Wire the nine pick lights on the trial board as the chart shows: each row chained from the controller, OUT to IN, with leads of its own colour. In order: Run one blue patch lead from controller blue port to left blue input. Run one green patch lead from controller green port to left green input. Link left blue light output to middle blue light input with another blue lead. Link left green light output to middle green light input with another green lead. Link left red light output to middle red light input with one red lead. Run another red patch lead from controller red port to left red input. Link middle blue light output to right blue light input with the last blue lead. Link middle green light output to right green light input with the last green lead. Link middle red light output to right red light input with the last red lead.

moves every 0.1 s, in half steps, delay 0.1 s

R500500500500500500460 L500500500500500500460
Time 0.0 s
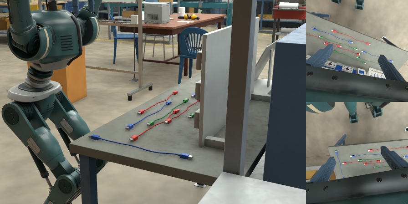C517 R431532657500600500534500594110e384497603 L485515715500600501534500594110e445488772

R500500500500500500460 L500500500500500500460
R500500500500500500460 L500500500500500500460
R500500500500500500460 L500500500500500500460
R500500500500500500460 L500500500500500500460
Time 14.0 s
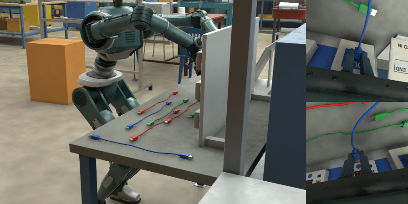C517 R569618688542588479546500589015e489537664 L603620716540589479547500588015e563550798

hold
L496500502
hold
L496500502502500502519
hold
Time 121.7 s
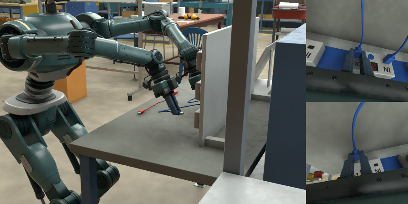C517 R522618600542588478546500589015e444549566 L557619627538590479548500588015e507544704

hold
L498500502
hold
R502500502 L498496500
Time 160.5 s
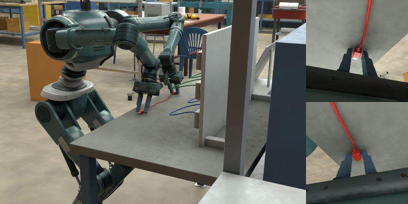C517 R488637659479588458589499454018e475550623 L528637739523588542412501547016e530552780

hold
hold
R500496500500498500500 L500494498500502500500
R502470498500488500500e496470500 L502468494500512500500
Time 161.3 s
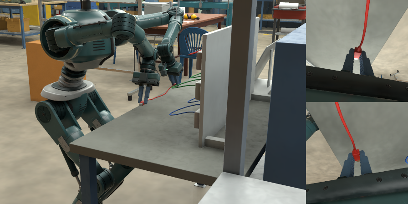C517 R489624656487588455596499471015e473541621 L529624734530588538421501561015e529545780

R516410455498464500500 L513410437500534500500
R516410455500462502500 L513412437500534500500
R518410457500462500500 L513412437500534500500
R518410457498462500500 L513410437500534500500
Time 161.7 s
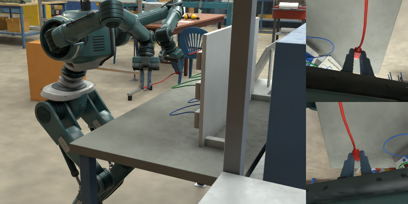C517 R493603646501588453600500502015e460526610 L533603719538588528441500580015e528533774

R518412459498462500500 L513412435500534500500e487450473
R518412459498462500500 L511412435500534500500e487454473
R518412459500462500500 L511412433500534500500e487460473
R518412461500462500500 L511412433500536500500
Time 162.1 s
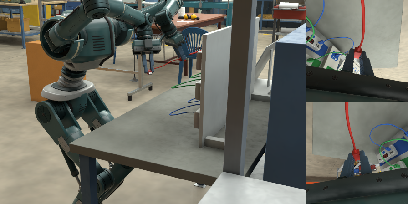C517 R497586638513588454597500526015e451520604 L535586707543588519459500591015e526526770

R520412463500462500500 L511414429500536500500
R522420459498462500500e445486474 L511422419500536500500
R524432453498462500500 L512434409500536498500
R528452449498464500500 L512454399500538498500
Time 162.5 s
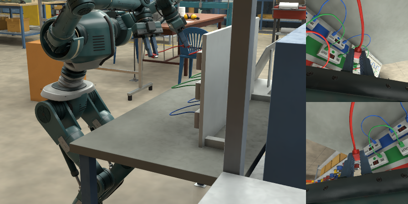C517 R502567629526588460584500554015e436516596 L538568689547588506488499599015e523518760

R530470445500466500500 L513472391500538500500
R532490443500468500500 L513490385500536500500
R532504443500470500500 L513502381500536498500
R532510443498472500500 L511510379500536498500
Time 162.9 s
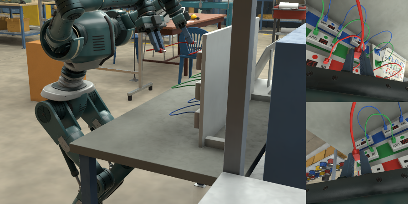C517 R507563618533588467571500571015e431520591 L540564668547588496511499599015e523518748

R532510443498474500500 L511512381498534500500
R534510445498474500500 L511514381498534500500
R536510446500474500500 L515512385498534498500
R546506454500478498500e504514496 L528510405500528498500
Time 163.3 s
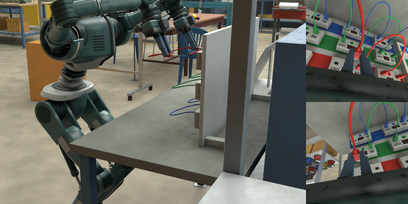C517 R514566607539588473555501583015e427526587 L542566643544588484536499593015e521523729

R550502464500482498500e518506503 L537506432500520500500
R537500482 L529502465498510500500
R514500495500496500500
L502500500
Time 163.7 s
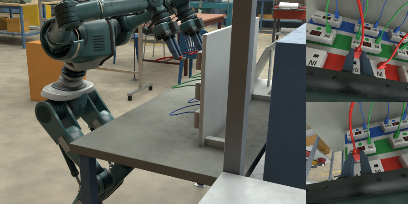C517 R523566600542588478546501589015e430528587 L548567631542588479547499588015e517528717

hold
hold
L514500495
L524500491500502498500
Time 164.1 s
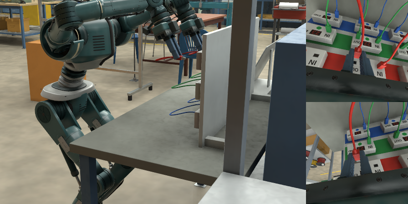C517 R522566600542588478546501589015e430528587 L549567631542588479547499588015e517528717

L524500489
L520500491
L518500491
L520500491
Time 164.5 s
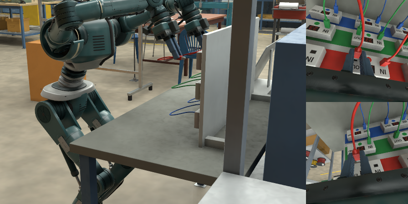C517 R522566600542588478546501589015e430528587 L554567629543588478547499588015e515530714

L520500489
L522500489
L523502487
L523502487
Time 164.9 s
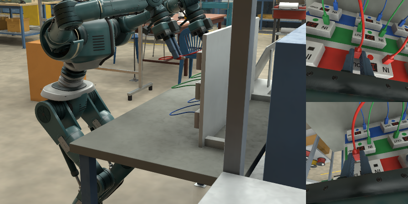C517 R522566601542588478546501589015e430528587 L556567627542589479547499588015e514531711

L522502489
L516502493496500496500
L508502496
L500502500
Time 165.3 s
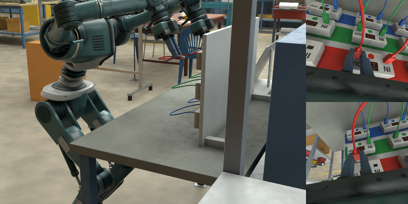C517 R522566601542588478546501589015e430528587 L557567627542588479547499588015e513532709

L498502502
hold
hold
L498500500500500500519
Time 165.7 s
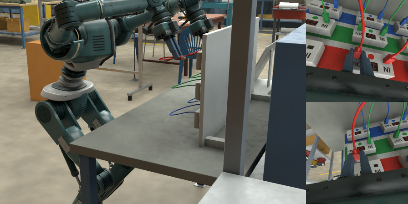C517 R522566600542588478546501589015e430528587 L557567627543587478547499588015e514531711

hold
hold
hold
R504500502 L498496502
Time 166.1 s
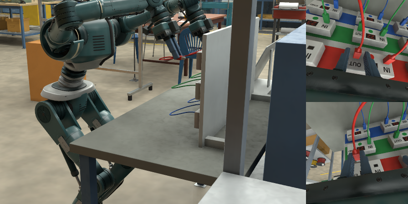C517 R522566600542588478546501589015e430528587 L557567627543587478547499588034e514531711

R521500513 L488478509
R537500526 L479458519
R543500532 L472452545500500502500
R543500526 L467462569
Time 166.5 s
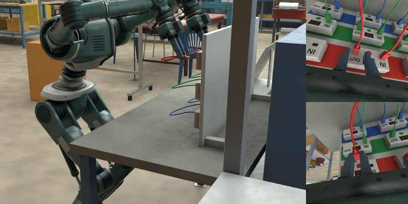C517 R529566605541588478546501589015e437527590 L553561632543588478548499588034e516526717

R543500516 L465468582502498502500
R538500508 L465472576e517466575
R524502503 L476482547
hold
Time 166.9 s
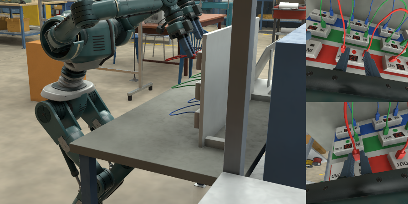C517 R536566607541588478546501589015e442527593 L547555645543588478547499588034e520521730

L498502500
hold
hold
R510498494
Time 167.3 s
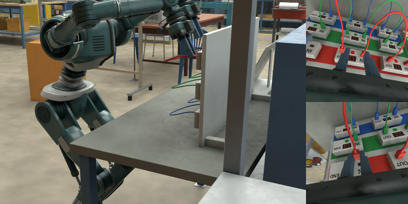C517 R536567607542588478546501589015e443528594 L546555646542588479547499588034e520520732

R517498487
R521500487
R520500491
R518500491
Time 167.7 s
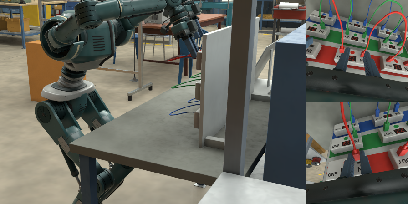C517 R540566605542588478546501589015e446528595 L546555646542588479547499588034e520520732

R518500491
R520500489
R522500489
R523500487
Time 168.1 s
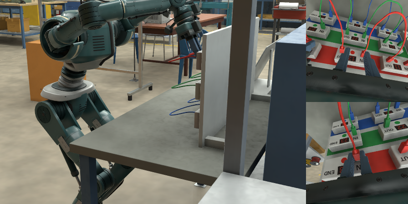C517 R543566603541589478546501589015e449529597 L546555646542588479547499588034e520520732

R521500487
R520500489
R514500491
R506500496
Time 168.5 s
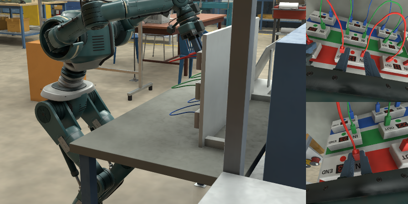C517 R544566602540589478546501589015e451529598 L546554646542588479547499588034e520520732

R498500500
R496500502
hold
hold
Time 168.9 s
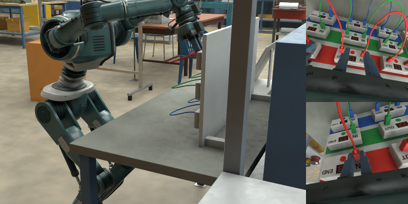C517 R544566602542588477546501589015e449529597 L546555646542588479547499588034e520520732

R498500502500500500519
hold
hold
hold
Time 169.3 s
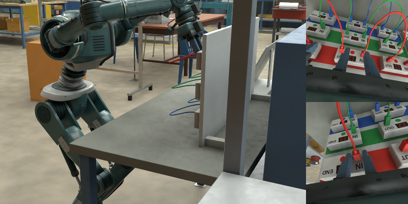C517 R544566603542588477546501589031e449529597 L546555646542588479547499588034e520520732

R496496500 L498500504
R484474507 L483496523
R465456514 L466490544
R435460519e449472480 L458486554
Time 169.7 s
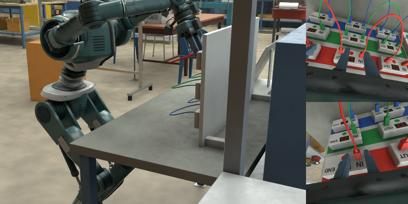C517 R542563603542588477546501589034e448528597 L544555649542588479547499588034e520519734

R411480518 L458486554
R399494516 L458490552
R395498519 L456490554
R395498519 L458488554
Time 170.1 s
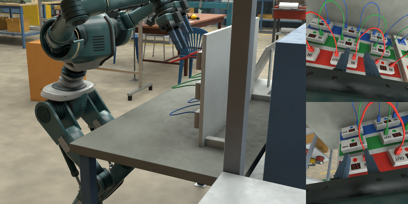C517 R521559608542588477546501589034e431525589 L534552662542588478547499588034e521516747

R395496519 L458488554
R395496519e421504479 L458488554
R395498517e421506483 L460488554
R401498514 L466488551
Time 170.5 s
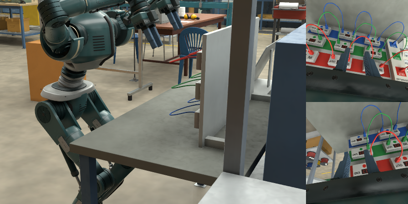C517 R499558611543588477546501589034e414526584 L525549673543588478547499588034e521514757

R412498510 L474490543
R446500504 L485494527
L494498510
hold
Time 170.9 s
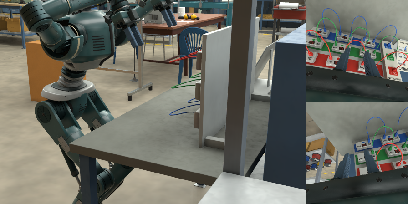C517 R486558613542588478546500589034e405529582 L521547679543588478547499588034e520513762

hold
hold
R498500500
hold
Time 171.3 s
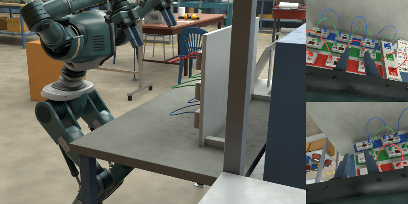C517 R487558613542588478546500589034e405529582 L521547679542588479547499588034e520513762

hold
hold
hold
hold
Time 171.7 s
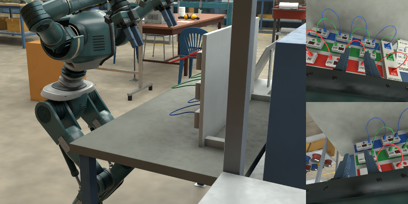C517 R486558613542588478546500589034e405529582 L521547679542588479547499588034e520513762

hold
hold
hold
hold
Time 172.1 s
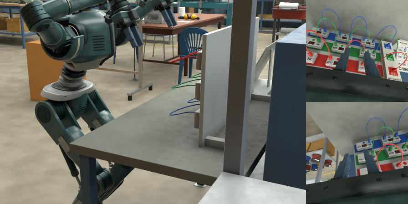C517 R486558613542588478546500589034e405529582 L521547679542588479547499588034e520513762

done
